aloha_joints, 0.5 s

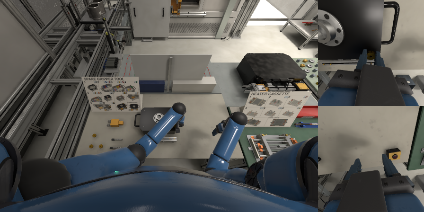R joints 33 -2 109 0 -107 -33, 367 -400 132, 0 0 -100, 0 -100 0, 65. L joints -43 20 78 0 -98 30, 433 -110 115, 0 0 -100, -22 -98 0, 25. Torso joints 845. Base. Head 0 58. Camera 99 0 906, 53 0 -85, 0 -100 0
[-0.745, 0.354, 1.356, 0.002, -1.709, 0.526, 0.27, 0.575, -0.028, 1.902, 0.004, -1.876, -0.568, 0.69, 0.845, 0.000, 0.000, 0.000, -0.002, 1.012]

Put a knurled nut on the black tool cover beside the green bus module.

[-0.743, 0.352, 1.331, 0.003, -1.682, 0.524, 0.13, 0.574, -0.027, 1.901, 0.004, -1.876, -0.567, 0.69, 0.845, 0.000, 0.000, 0.000, 0.000, 1.013]
